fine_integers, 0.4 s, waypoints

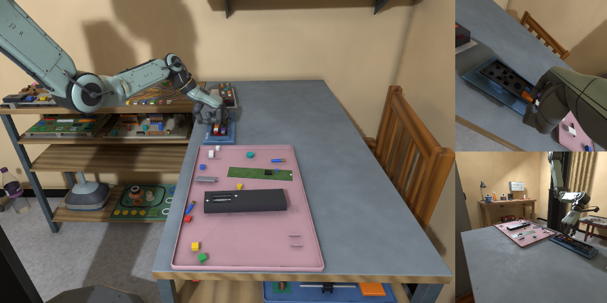R 590 382 831, 1 0 -100, 97 -26 1, 6, tips 22 39 128, 24 75 131, 8 53 89, -14 48 79. Camera 433 -659 1359, 17 84 -52, 98 -22 -3
58970,38184,83129,24857,19044,124,595,2217,3871,12824,2385,7489,13071,812,5263,8909,-1381,4843,7917

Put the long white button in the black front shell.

58921,38152,83761,24855,19048,110,576,2206,3865,12823,2303,7453,13055,809,5263,8920,-1379,4843,7928
